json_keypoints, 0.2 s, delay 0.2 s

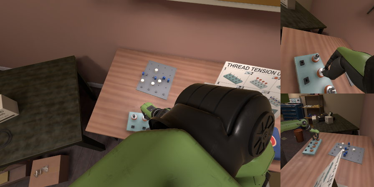R 256 -214 82, 1 4 -100, 99 -13 0, 4, tips 16 34 124, 16 61 125, 7 45 62, -10 43 56. Base. Head -40 62. Camera 99 -42 785, 36 -30 -88, -64 -77 0
{"arm": {"points": [255.1, -217.9, 201.7, 244.2, -212.0, 81.8, 267.6, -215.2, 81.8], "thumb": [16.4, 34.5, 123.9], "index": [15.9, 61.2, 125.5], "middle": [6.9, 45.1, 62.3], "ring": [-10.5, 43.1, 55.9]}, "base": [0.0, 0.0, 0.000], "head": [-0.698, 1.082]}

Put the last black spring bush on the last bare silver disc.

{"arm": {"points": [255.1, -218.0, 183.0, 245.9, -212.4, 63.0, 265.9, -215.1, 63.1], "thumb": [16.4, 44.5, 120.9], "index": [16.9, 49.2, 121.5], "middle": [6.9, 45.1, 62.2]}, "head": [-0.697, 1.082]}
